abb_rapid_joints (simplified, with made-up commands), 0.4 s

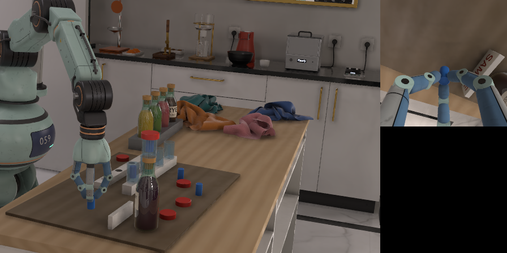R joints 41 59 61 3 56 -35, 483 -437 73, -1 0 -100, 99 -13 -1, 13, tips 0 -14 146, 13 8 145, -12 7 146. Torso joints 319. Base. Camera 1070 -1643 604, -26 93 -25, 96 29 6
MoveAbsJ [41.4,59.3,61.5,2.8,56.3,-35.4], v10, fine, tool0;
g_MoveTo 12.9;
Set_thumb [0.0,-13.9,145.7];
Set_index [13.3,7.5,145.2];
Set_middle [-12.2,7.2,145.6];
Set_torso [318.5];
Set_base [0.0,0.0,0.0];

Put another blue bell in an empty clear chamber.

MoveAbsJ [34.9,48.6,77.3,2.5,50.9,-29.0], v300, fine, tool0;
g_MoveTo 0.0;
Set_thumb [0.0,-2.5,139.7];
Set_index [-1.6,-0.5,136.2];
Set_middle [2.1,-1.0,137.3];
